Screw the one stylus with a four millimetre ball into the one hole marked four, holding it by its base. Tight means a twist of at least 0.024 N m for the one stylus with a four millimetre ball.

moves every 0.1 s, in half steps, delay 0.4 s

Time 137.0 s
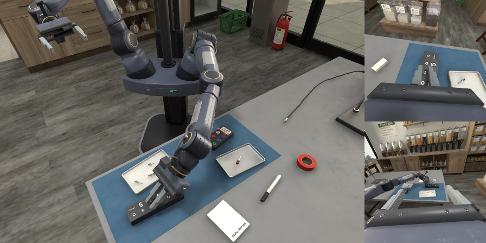C543 R400582442565522428425502433110e395544551 L468665337436562453441500581015e523627441

L500498502500456500500
L500498502500454500500
L502500501500454502500
L504498501500452502500
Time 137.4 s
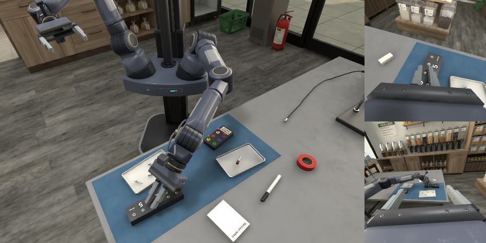C543 R400582442565522427425502434110e395544551 L468665336449562440424501565015e532624441

L504498501500450502500
L506496500500446500500
L506498500500432500500
L506498500500426500500
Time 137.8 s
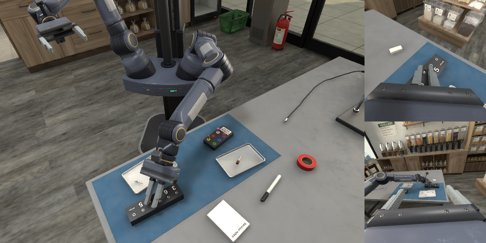C543 R399582442565522427425502434110e395544551 L468666336472562426407500536015e529610442

L503498503500436500500
L503498505500450500494
L504500507500468500500
hold
